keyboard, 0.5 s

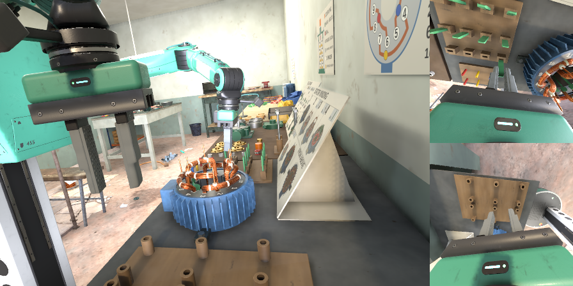R -125 89 263, 1 100 0, -100 1 -4, 32. L 16 202 769, -13 99 3, -23 -1 -97, 14. Base. Camera 1122, -3 23 97, 99 13 0

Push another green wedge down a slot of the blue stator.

L> a31 r85 s63 e10 x14
